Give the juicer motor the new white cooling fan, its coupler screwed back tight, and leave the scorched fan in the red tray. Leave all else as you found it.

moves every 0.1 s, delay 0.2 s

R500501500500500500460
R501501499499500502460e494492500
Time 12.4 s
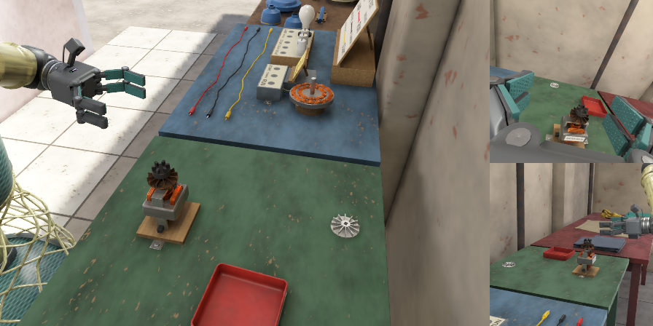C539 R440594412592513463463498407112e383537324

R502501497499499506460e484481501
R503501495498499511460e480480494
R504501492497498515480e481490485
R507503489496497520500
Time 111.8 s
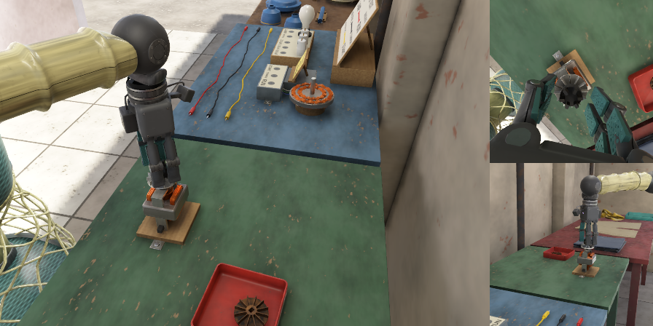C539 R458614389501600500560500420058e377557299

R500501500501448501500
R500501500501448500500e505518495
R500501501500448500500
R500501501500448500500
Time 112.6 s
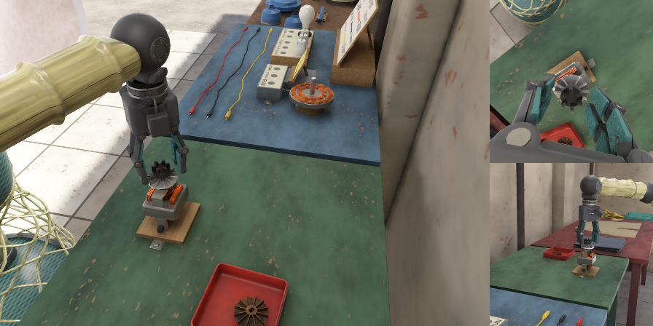C539 R458614389500600500579500562058e382571296

R499501501500473500464
R500501501500500500500
R500501500500525500500
R500501500499541500500e498490502
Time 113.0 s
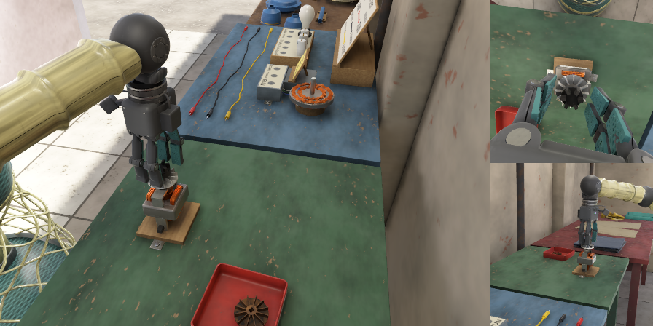C539 R458614389500600500539500592042e383573296

R500501500499550500500
R500501500499552500500
R500501500499552500500
R500501500499553500500e496485503
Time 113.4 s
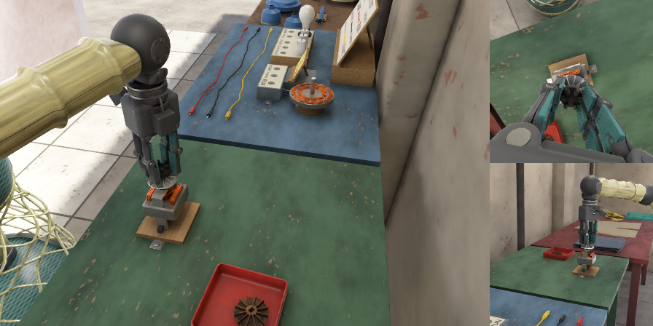C539 R458614389500600500586500551031e381568297

R500501500499553500500
R499501500499552500500
R499501500499552500500
R499501500499552500500
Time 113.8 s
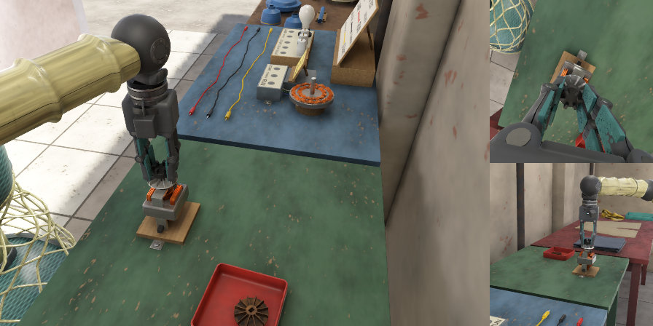C539 R458614389500600501597500474031e379562298

R499501500499552500500e495483506
R499501500498552500500
R499501500498552501500
R499501500498553501500
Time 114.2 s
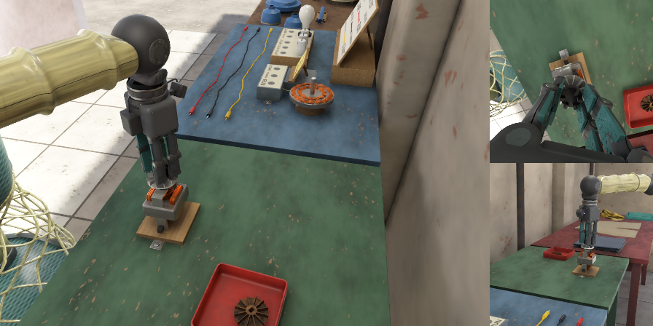C539 R458614389501600501549501413031e376554300

R499501501498552500500e494480509
R499501501498552500500
R499501501498552500500
R499501501498553501500
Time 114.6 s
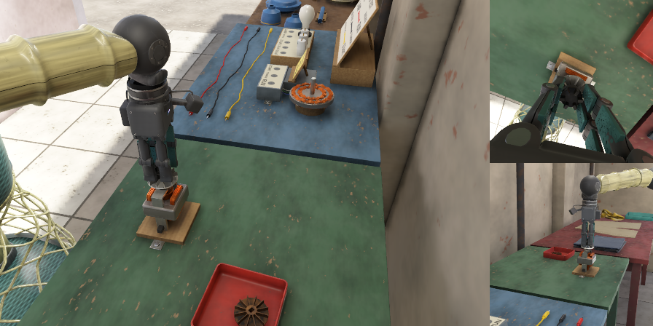C539 R458614389501600501472501404031e374546303

R499501501499554501500
R499501501499555501500
R499501501499555501500e494476517
R500501501499552501500
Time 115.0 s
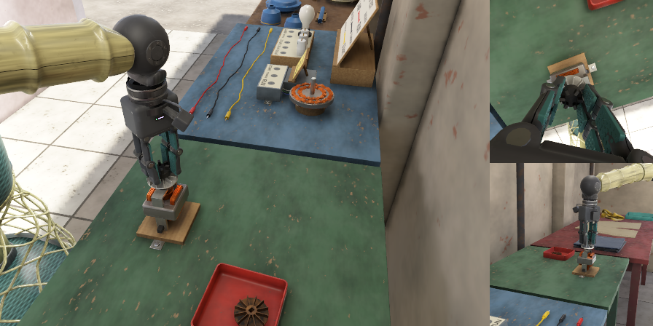C539 R458614389501600501412501453031e370535309

R500501501499543500500
R500501500499530500500
R499501501499515500500
hold
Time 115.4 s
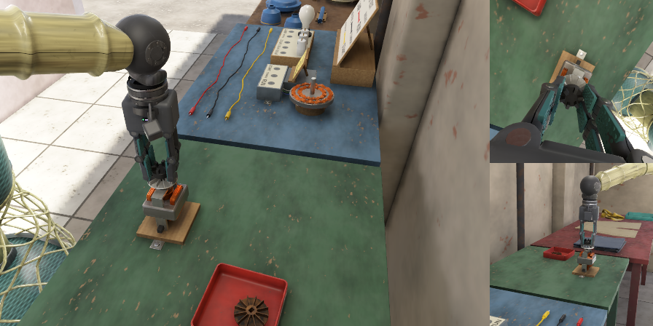C539 R458614389500600500402500518031e368528315

R500501500500502500500
hold
R500501500500501500536
hold
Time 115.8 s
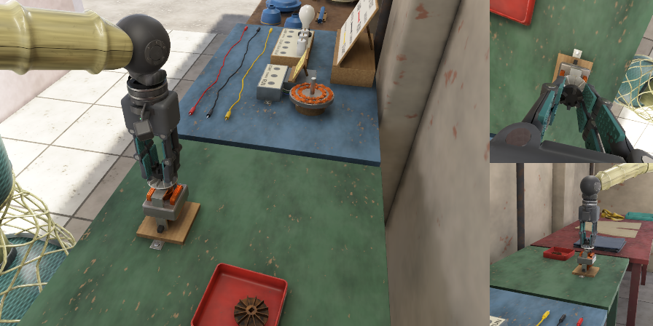C539 R458614389500600500403501526030e368527315

hold
hold
hold
R500501501
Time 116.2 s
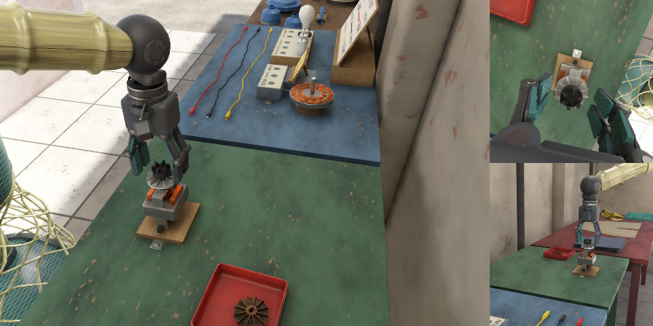C539 R458615389500600500404501527067e368527316

R500499501
R500495501
R499488500
R499480500
R500475500e494495500
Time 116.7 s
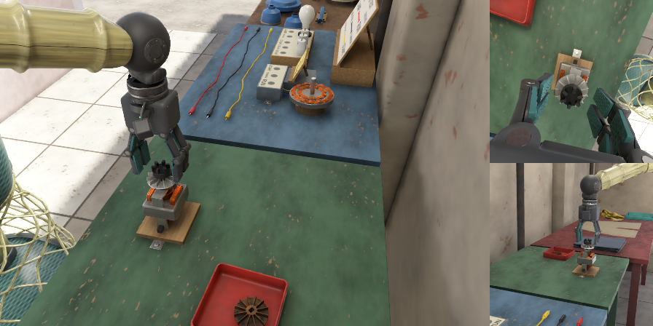C539 R458613389500600500404501527067e367526316

R500473500
R500475500
R500479501
R500485501
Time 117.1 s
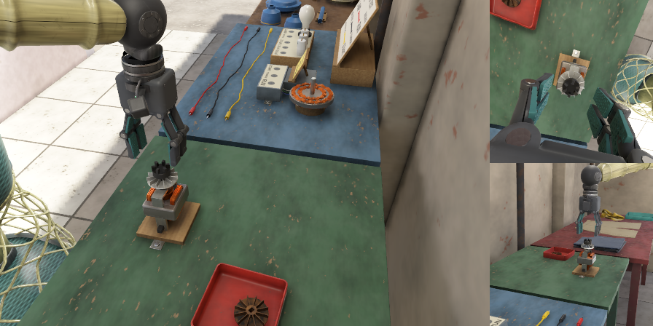C539 R458601389501600500404501527067e364523316

R501490500
R500495500
R500498500
hold
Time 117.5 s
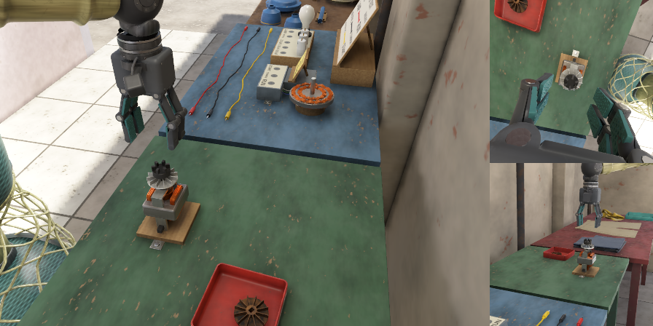C539 R458595389501600500404501527067e363521317

hold
hold
hold
hold
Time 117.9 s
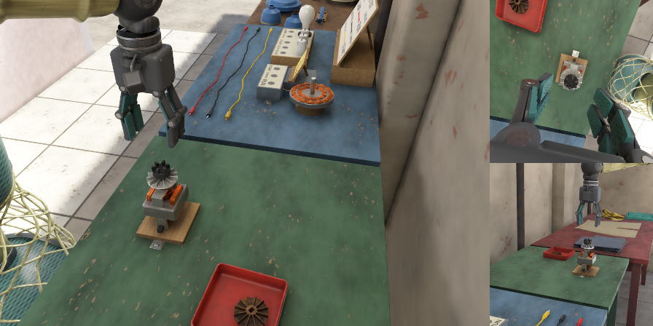C539 R458594389500600500404501527067e363521317

hold
hold
hold
hold
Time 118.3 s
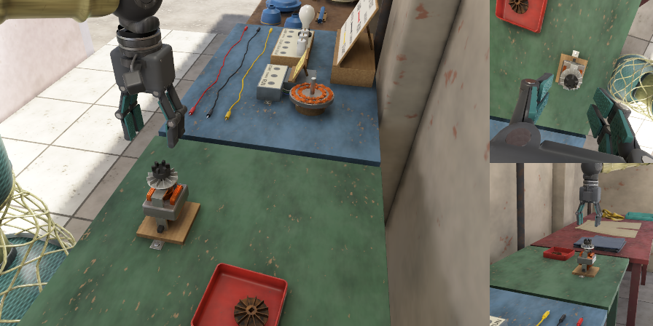C539 R458594389500600500404501527067e363521317

hold
hold
hold
hold
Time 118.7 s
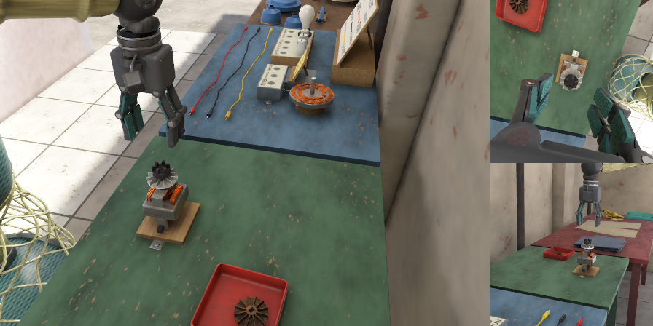C539 R458594389500600500404501527067e363521317

done
